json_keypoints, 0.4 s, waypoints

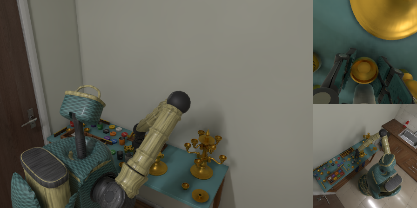R 537 102 32, -1 0 -100, -93 -37 1, 41. Camera -463 -869 1174, 68 57 -46, 66 -75 4
{"arm": {"points": [537.8, 101.7, 152.5, 565.3, 113.1, 32.2, 508.2, 90.5, 32.7]}}

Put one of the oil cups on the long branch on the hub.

{"arm": {"points": [532.9, 89.2, 240.1, 556.3, 99.7, 120.1, 509.1, 78.7, 120.2]}}
